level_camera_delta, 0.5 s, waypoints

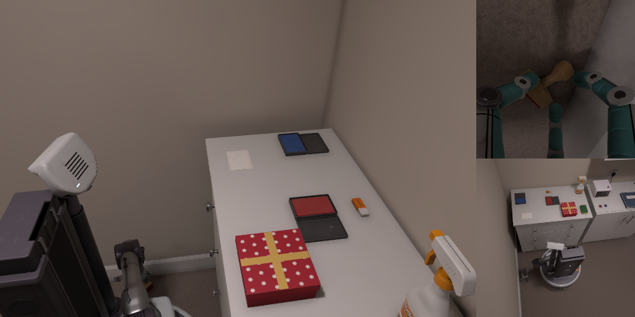R -441 1398 960, -9 97 23, 13 -22 97, 40, tips 0 -26 123, 23 13 123, -23 13 123. Camera 1456, 0 59 81, 100 0 0

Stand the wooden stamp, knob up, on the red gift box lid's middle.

R493532519502501501499t500500500i500500500m500500500
